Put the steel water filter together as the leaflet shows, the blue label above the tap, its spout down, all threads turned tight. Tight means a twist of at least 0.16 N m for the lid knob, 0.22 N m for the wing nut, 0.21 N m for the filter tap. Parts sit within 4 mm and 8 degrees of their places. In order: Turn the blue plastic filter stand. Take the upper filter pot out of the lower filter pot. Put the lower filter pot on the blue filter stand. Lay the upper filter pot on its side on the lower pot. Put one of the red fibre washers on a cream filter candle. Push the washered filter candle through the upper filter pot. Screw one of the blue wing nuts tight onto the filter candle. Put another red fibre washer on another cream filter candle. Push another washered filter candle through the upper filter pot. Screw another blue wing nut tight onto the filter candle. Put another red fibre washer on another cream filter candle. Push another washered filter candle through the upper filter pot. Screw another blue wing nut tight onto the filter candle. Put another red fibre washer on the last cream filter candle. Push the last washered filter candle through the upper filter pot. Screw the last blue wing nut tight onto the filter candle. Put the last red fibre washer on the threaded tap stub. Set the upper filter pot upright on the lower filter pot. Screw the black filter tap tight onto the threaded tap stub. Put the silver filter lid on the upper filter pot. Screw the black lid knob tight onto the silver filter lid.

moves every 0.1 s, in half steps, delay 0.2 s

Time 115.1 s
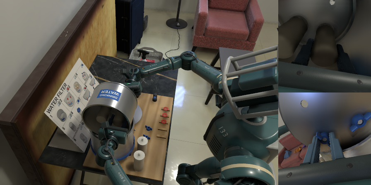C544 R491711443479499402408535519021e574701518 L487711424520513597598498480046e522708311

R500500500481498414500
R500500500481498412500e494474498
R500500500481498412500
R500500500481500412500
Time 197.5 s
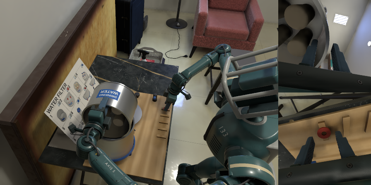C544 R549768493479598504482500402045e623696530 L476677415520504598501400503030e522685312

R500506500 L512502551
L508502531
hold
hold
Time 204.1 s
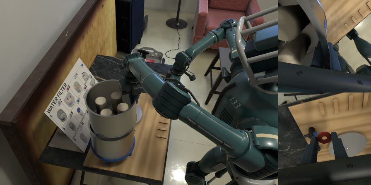C544 R549734493479598504481500402029e622659530 L502697432503600502594496534007e527624363

L498490500495500512500
L500492498495500510500
L498494498495500510500
L498498498495502512500
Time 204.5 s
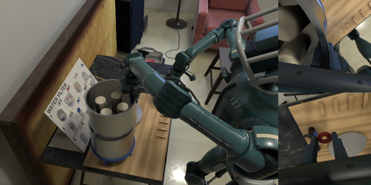C544 R549734493479598504481500402029e622659530 L501696432501600501594498534007e528623364

L496504500493504513500
L494506498493504513500
L494506498493504511500
L496500498
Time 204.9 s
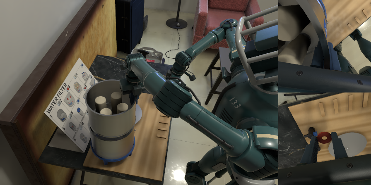C544 R549734493479598504481500402029e622659530 L501698432499600499595502532007e528623365

hold
L498490500497500510500
hold
L500492500
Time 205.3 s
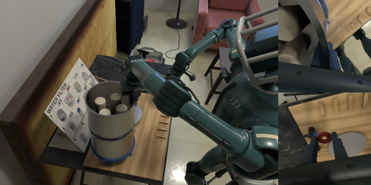C544 R549734493479598504481500402029e622659530 L500700432497600497595503531007e528624366

L498498498
L498504498498498506500
L498506498
L498506500
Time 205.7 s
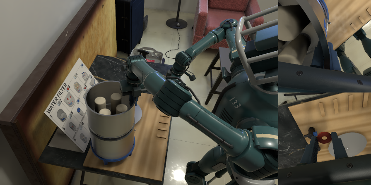C544 R549734493479598504481500402029e622659530 L500700432497600497595504530007e528624366

L500506500
L500506500
L500500500
L498504500500500500519
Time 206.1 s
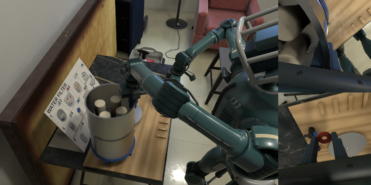C544 R549734493479598504481500402029e622659530 L500704432498600497595503531007e527626366

hold
hold
hold
hold
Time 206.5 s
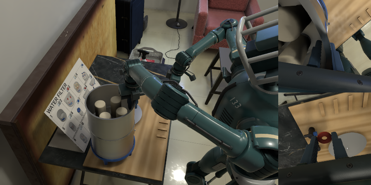C544 R549734493479598504481500402029e622659530 L500704432499600498595501531019e527627366

hold
R488508479487528513500 L502470500
R475516460472556524500 L502438500
R470518449464566527500 L500420498
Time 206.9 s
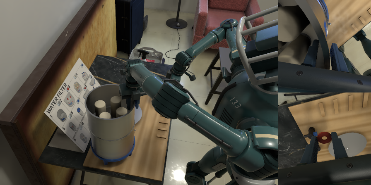C544 R549734493479598504481500402029e622659530 L500705432498600498595503531026e527627366

R470516449460564529500 L501424492e517464487
R470516449456562527500 L509436469
R470516449452560524500 L519450443
R470516447450560522500 L524470420
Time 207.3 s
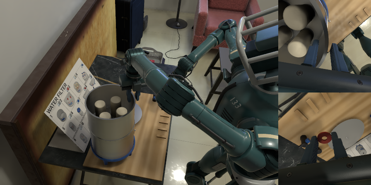C544 R544738484462592494444472422029e620661530 L500690431498600498595503531026e530620364

R472514452450554520500 L525488412
R481510466463538513500 L519498435
R491504483477520506500 L511500467
R494502494486510503500 L507502483
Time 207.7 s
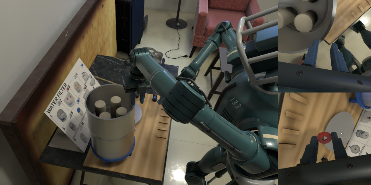C544 R538741473443581484427441466029e616664530 L505683416497600498595503531026e532611349

R494504494490508503500 L505502484
R495502492492508503500 L503500482
R495502492490510503500e508518499 L505500482
R495502492490510503500e512526497 L505500482
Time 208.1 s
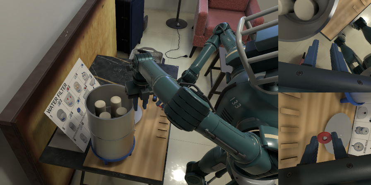C544 R536742470438576480426435482029e615665530 L507683411498600498595503531026e532610343

R497504492490508501500e514530495 L505498482
R495502492490508503500e519534493 L505498482
R495504492490508503500e523538492 L505500484
R495502492490508503500e523536492 L505500484
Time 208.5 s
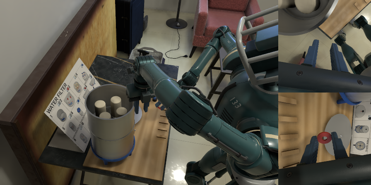C544 R535743468436574479426433492029e617670530 L508683407498600498595503531026e533609339

R495502490488510503500e523538490 L506500480
R493504487482514505500e529548484 L508500473e510490475
R491506485478516504500e532556478 L511498467
R491506485478516504500e534558475 L511498467
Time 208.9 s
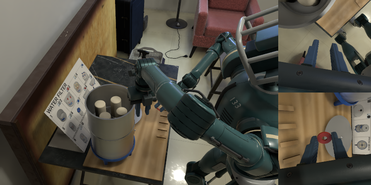C544 R534744466433570477427431503029e621678528 L510683403498600498595503531026e534608336

R489504483478516504500e532560470 L509500465
R489504483478516504500e533560464 L511500465
R484508475463522507500e545582443 L516498447
R479512462445530508500e559610408 L524496422
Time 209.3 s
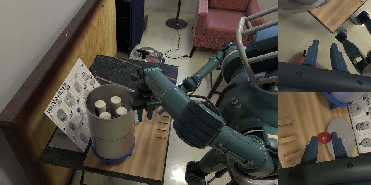C544 R532745463428565474430432522029e628690523 L512683396498600498595503531026e536607329

R476514454433534509500e562618381 L530498404
R476512452429532506500e548600373 L530498404e530524398
R474514452425528506500e527574390 L520500431e516532423
R474514452423524504500 L508500471
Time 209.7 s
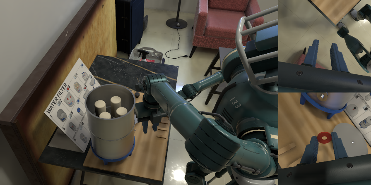C544 R528747455420550468441444559029e639711505 L517682381497600498595503531026e542607314

R467512455429520504500
R459510457442516503500 L500500502
R451506460462508501500
R446502468482502501500
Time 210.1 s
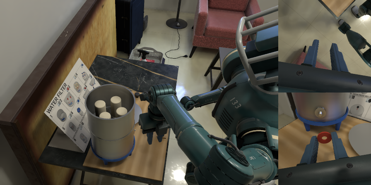C544 R522750445412529462456484589029e641723489 L520682372498600498595503531026e544611304

R461500481
hold
R498498498
hold
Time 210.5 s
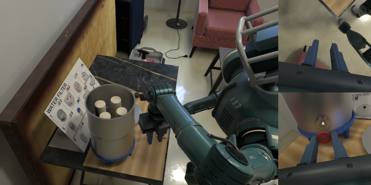C544 R512751438410521461460500592029e632728483 L519682372498600498595503531026e544611304

R500500500
R492498497
R481494492500500498500
R473490490
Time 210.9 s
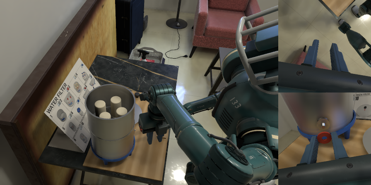C544 R512750438411521461460500592029e632728483 L520682372498600498595503531026e544611304

R473492490
R479496492
R484498495
R488500495
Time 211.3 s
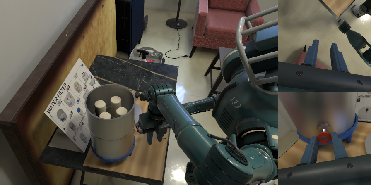C544 R507749436411522461460500592029e628731479 L520682372498600498595503531026e544611304

R490500495
hold
hold
hold
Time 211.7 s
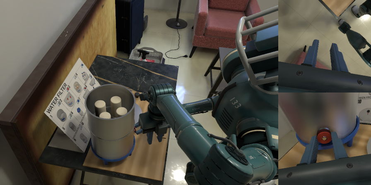C544 R504749435411522461460500592029e625732477 L520682372498600497595503531026e544611304

R498500500
R494500498
hold
R498500500500502500513
hold
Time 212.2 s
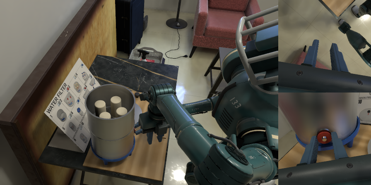C544 R504749435411522461460500592029e625732476 L520682372498600498595503531026e544611304

R500500500500500500500
hold
R506500500
R527500510
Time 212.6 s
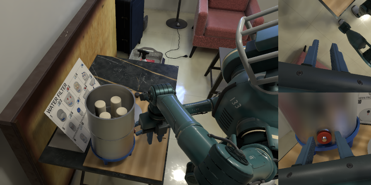C544 R503749435411522461460500592042e625732475 L520682372498600498595503531026e544611304

R552500524502500498500
R563500539508498495500
R560502551515496489500
R546506572532490480500e531462565
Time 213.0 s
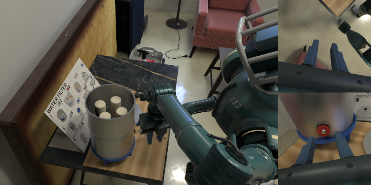C544 R511749438411524461460500592042e630730478 L520682372498600498595503531026e544611304

R535508593547486470500e505456583
R526508604553482464500
R524506606555478460500
R524506608553474458500
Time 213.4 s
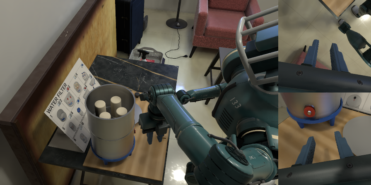C544 R520750455420548464452483586042e637723491 L520682372498600498595503531026e544611304

R525506610551470458500
R527504611548468456500
R527502611544464453500
R529502611538462453500
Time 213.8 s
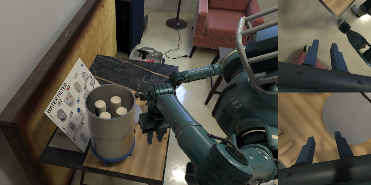C544 R525751478445580476429471564042e628707513 L520682372498600498595503531026e544611304

R529500611534460453497
R531498611532460450497
R528496603530462452500
R517496564518476469500
